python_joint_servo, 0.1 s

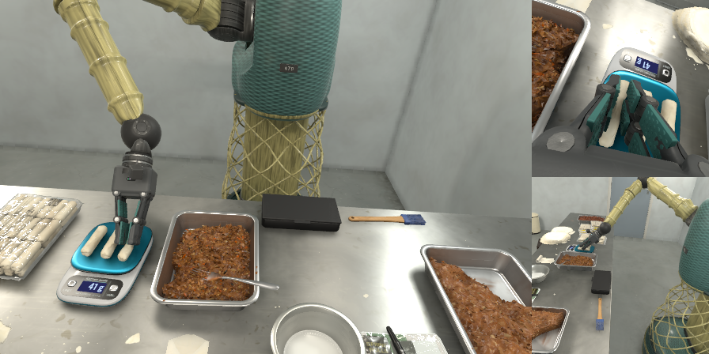R joints 123 45 24 109 29 31 106, 841 -354 63, 71 1 -70, 1 -100 -1, 12. Torso joints 591. Camera 1411 -107 598, -84 4 -54, 0 100 8
arm.servo_j([2.143, 0.788, 0.427, 1.907, 0.510, 0.547, 1.857])
arm.gripper.move(0.012)
torso.move(0.591)

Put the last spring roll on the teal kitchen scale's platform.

arm.servo_j([2.136, 0.788, 0.428, 1.903, 0.501, 0.546, 1.864])
arm.gripper.move(0.025)
torso.move(0.592)
